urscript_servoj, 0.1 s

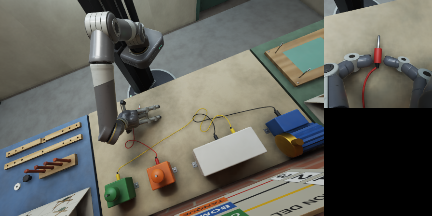R joints 59 41 -4 85 -28 113 -132, 302 -386 9, -19 60 -78, 89 44 13, 21, tips 0 -23 157, 30 125 157, 0 21 160, -30 124 157. Torso joints 613. Base. Camera 687 -518 761, -33 26 -91, 85 50 -16
servoj([1.0325, 0.7208, -0.0717, 1.4812, -0.4965, 1.9749, -2.2998])
rq_move(220)
set_thumb([0.000, -0.023, 0.157])
set_index([0.030, 0.125, 0.157])
set_middle([0.000, 0.021, 0.160])
set_ring([-0.030, 0.124, 0.157])
set_torso([0.613])
set_base([0.000, 0.000, 0.0000])

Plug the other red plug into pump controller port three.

servoj([1.0326, 0.7219, -0.0715, 1.4811, -0.4952, 1.9734, -2.3002])
rq_move(235)
set_thumb([0.000, -0.019, 0.158])
set_middle([0.000, 0.016, 0.160])
set_ring([-0.030, 0.125, 0.157])
